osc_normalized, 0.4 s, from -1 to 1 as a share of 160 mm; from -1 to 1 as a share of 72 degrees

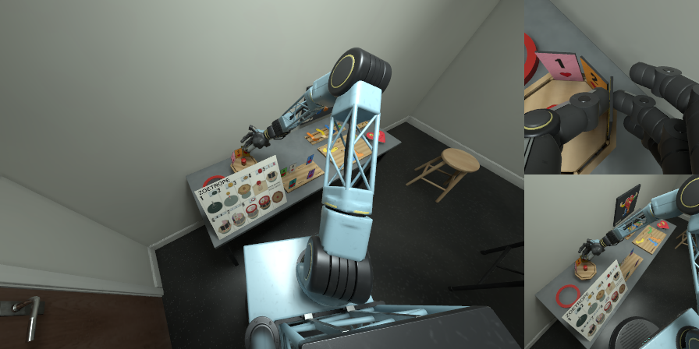R 799 183 148, 27 69 -66, 93 -37 0, 0, tips 0 -12 176, 30 26 178, 0 9 177, -30 26 178. Camera 13 192 917, 59 -8 -81, -14 -99 0

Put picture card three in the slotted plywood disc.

[0.004, 0.031, -0.034, 0.027, -0.012, 0.097, 1.00, 0.000, 0.000, 0.000, 0.000, 0.000, 0.000, 0.000, 0.000, 0.000, 0.000, 0.000, 0.000]
